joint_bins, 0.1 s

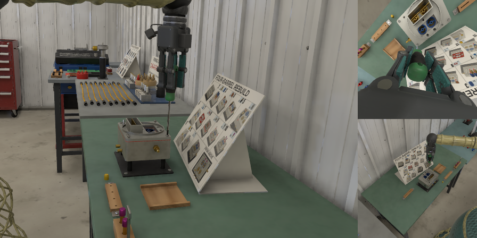R joints 109 19 84 86 -72 -92 -90, 774 62 271, 0 -1 -100, 41 91 -1, 31. Torso joints 587. Base. Camera 1010 -857 413, -21 94 -26, 97 24 6

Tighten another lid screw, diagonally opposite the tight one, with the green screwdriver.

128 128 127 128 129 128 136 0 127 128 128 128
